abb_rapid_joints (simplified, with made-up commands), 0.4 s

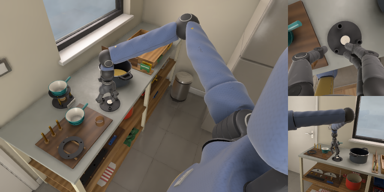R joints 105 47 -124 102 -62 0 -115, 789 -352 942, 11 -1 -99, -20 -98 -1, 50, tips 0 -37 177, 15 36 179, -15 36 178. Torso joints 787. Base. Camera 178 181 1825, 36 -59 -72, -80 -59 8
MoveAbsJ [104.6,46.6,-123.7,101.6,-62.5,-0.4,-114.8], v10, fine, tool0;
g_MoveTo 50.5;
Set_thumb [0.0,-37.0,176.8];
Set_index [15.2,36.1,178.6];
Set_middle [-15.2,35.7,178.4];
Set_torso [786.8];
Set_base [0.0,0.0,0.0];

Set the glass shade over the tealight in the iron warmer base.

MoveAbsJ [105.5,45.2,-123.1,116.0,-59.5,-16.6,-109.0], v300, fine, tool0;
g_MoveTo 50.8;
Set_thumb [0.0,-37.2,176.8];
Set_index [15.2,36.2,178.5];
Set_middle [-15.2,36.1,178.5];
Set_torso [785.7];
